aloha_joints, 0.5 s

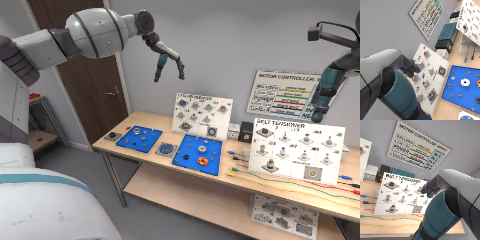R joints 98 22 -50 106 51 -115 60, 694 0 483, 0 0 -100, 100 0 0, 119, tips 21 -13 152, 30 130 154, 6 130 155. L joints -12 105 43 90 107 -67 -10, 664 581 472, -1 5 -100, -95 32 3, 119, tips 21 14 152, 34 -130 154, 9 -130 154. Torso joints 520. Camera 153 59 666, 64 56 -53, 66 -75 0
[-0.213, 1.828, 0.746, 1.569, 1.860, -1.170, -0.168, 1.00, 0.021, 0.014, 0.152, 0.034, -0.130, 0.154, 0.009, -0.130, 0.154, 1.712, 0.376, -0.868, 1.850, 0.885, -2.006, 1.044, 1.00, 0.021, -0.013, 0.152, 0.030, 0.130, 0.154, 0.006, 0.130, 0.155, 0.520]

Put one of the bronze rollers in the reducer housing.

[-0.438, 1.839, 0.911, 1.520, 1.915, -1.117, -0.307, 1.00, 0.021, 0.013, 0.152, 0.034, -0.130, 0.154, 0.009, -0.130, 0.154, 1.717, 0.375, -0.865, 1.851, 0.887, -2.010, 1.045, 1.00, 0.021, -0.013, 0.152, 0.030, 0.130, 0.154, 0.006, 0.130, 0.155, 0.519]
